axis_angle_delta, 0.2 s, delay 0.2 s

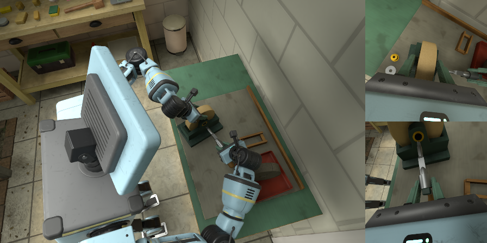R 532 28 976, -15 65 -74, 98 22 0, 27. L 499 198 1032, 62 13 -77, 21 -98 0, 55. Base. Camera 289 -301 1922, 11 47 -87, 94 -33 -6

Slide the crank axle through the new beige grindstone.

right position: -0.2 0.6 0.0; rotation: 0.02 -0.05 -1.00 0.5; gripper: 0.0
left position: -3.4 -0.2 4.2; rotation: -0.75 -0.62 0.24 0.2
base: 0.0 0.0 0.0
